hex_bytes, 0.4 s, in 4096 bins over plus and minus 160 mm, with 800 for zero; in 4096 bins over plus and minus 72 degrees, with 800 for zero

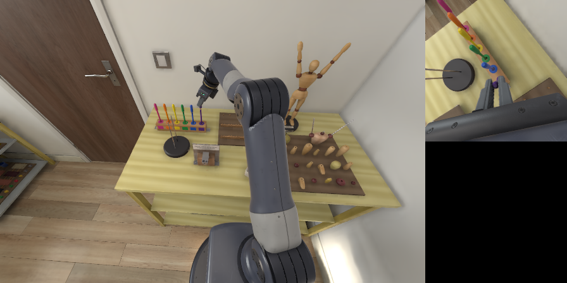R -59 475 645, -38 91 17, 39 0 92, 12. Base. Head 4 50. Camera 662, 0 77 64, 100 0 0

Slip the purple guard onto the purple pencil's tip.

7C97FD86B800800800EB9800800800800800
